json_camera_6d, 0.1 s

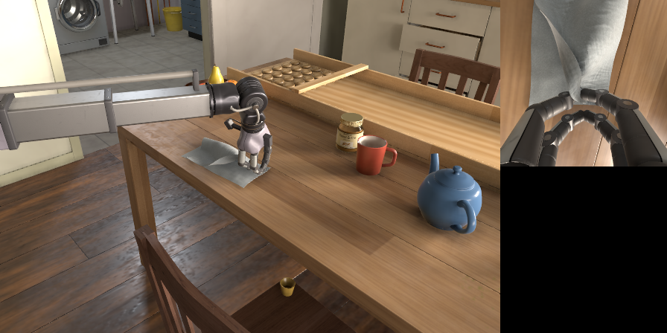R 17 -2 1223, 6 68 73, 54 -64 55, 0, tips 17 -9 146, 18 3 142, -18 5 146, -18 -4 146. Camera 1423, 0 -86 -52
{"arm": {"position": [0.017, -0.002, 1.223], "rotation": [-0.841, -0.358, 0.406, 0.538, -0.637, 0.552], "gripper": 0.000, "thumb": [0.017, -0.009, 0.146], "index": [0.018, 0.003, 0.142], "middle": [-0.018, 0.005, 0.146], "ring": [-0.018, -0.004, 0.146]}}

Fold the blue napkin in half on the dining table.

{"arm": {"position": [0.015, 0.008, 1.223], "rotation": [-0.823, -0.332, 0.461, 0.568, -0.514, 0.643], "gripper": 0.000, "thumb": [0.018, 0.024, 0.123], "index": [0.018, -0.034, 0.113], "middle": [-0.018, -0.040, 0.107], "ring": [-0.018, 0.040, 0.107]}}
